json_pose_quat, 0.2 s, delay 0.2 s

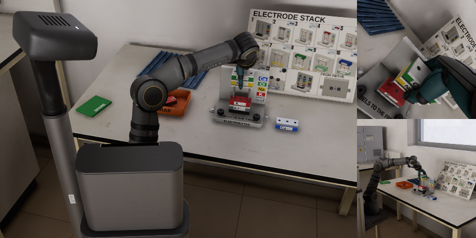R 392 -328 135, -1 -3 -100, 95 -30 0, 35, tips 13 15 104, 18 62 105, 4 63 105. Base. Camera -731 -79 843, 79 -2 -61, -4 -100 -1
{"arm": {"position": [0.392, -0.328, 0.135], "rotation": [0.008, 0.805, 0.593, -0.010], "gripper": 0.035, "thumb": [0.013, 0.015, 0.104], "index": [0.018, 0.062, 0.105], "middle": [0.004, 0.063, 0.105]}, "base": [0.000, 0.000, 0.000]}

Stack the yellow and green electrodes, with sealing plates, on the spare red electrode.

{"arm": {"position": [0.391, -0.328, 0.127], "gripper": 0.020, "thumb": [0.014, 0.031, 0.101], "index": [0.018, 0.051, 0.103], "middle": [0.003, 0.057, 0.104]}}
